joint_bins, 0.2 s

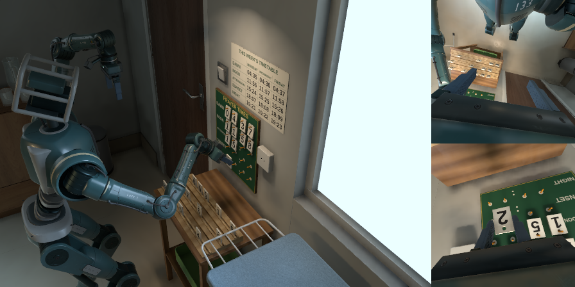R joints 54 24 -36 89 23 -83 34, 658 -200 939, 71 -3 -71, 4 100 0, 39. L joints 158 18 -104 86 -27 104 -112, 285 47 1265, 0 0 -100, 0 100 0, 110. Torso joints 330. Camera -59 -1370 1930, 41 73 -55, 86 -50 -2

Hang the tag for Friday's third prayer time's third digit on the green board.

147 115 125 93 129 139 119 69 128 128 128 129 128 127 128 255 129
